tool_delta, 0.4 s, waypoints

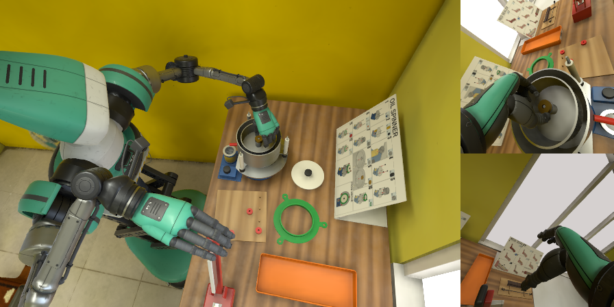R -94 557 148, 46 87 -19, 80 -50 -33, 96, tips 15 -12 123, 21 106 124, 4 106 125, -13 107 122, -28 104 102. L 46 935 591, 0 100 1, -41 -1 91, 28, tips 20 -14 125, 15 -70 125, 6 -43 74, -10 -40 66, -21 -39 59. Base. Camera 1129, -7 86 50, 100 8 0

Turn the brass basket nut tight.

R501501502500500500500 L504527501501500500491t494491499i500499500m500500500r500499499l500500499 B500500500
